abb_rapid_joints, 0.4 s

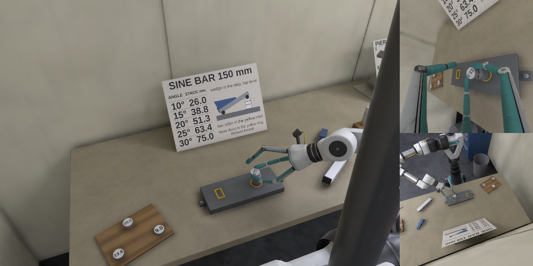R joints 109 82 -120 123 -76 23 -25, 522 -148 99, 52 64 -57, -36 -44 -82, 43, tips 0 -34 200, 21 12 200, -21 13 200. Torso joints 294. Camera -129 224 853, 75 -22 -62, -32 -95 -6
MoveAbsJ [109.3,82.2,-120.0,123.0,-76.2,22.6,-25.2], vmax, fine, tool0;
g_MoveTo 42.9;
Set_thumb [0.0,-34.3,199.6];
Set_index [21.4,11.8,200.2];
Set_middle [-21.0,13.3,200.4];
Set_torso [293.6];

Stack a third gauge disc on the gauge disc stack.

MoveAbsJ [108.3,83.1,-120.1,122.5,-76.3,22.4,-26.1], vmax, fine, tool0;
g_MoveTo 27.8;
Set_thumb [0.0,-34.0,199.6];
Set_index [12.8,10.3,198.3];
Set_middle [-13.0,11.8,198.4];
